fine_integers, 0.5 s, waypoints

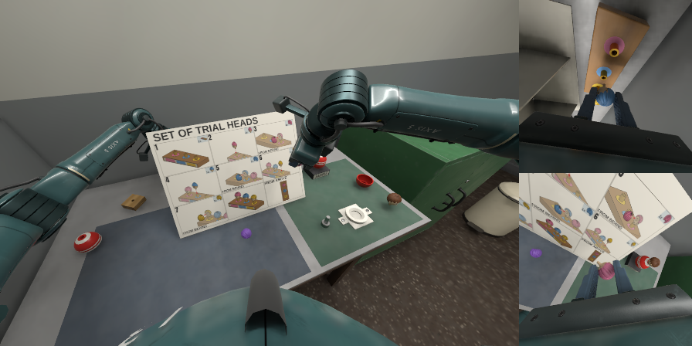R 476 -83 213, 53 12 -84, 81 -38 45, 28. L 627 262 84, 28 -45 -85, 91 41 8, 31. Base. Camera 113 2 473, 75 2 -66, 2 -100 0
47574,-8300,21275,23218,16163,7690,2814,62652,26183,8398,14509,21830,-3124,3059,0,0,0

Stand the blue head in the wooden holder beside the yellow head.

47594,-8302,21273,23216,16165,7692,2549,62966,25241,6861,14568,21940,-3106,2752,8,15,-5
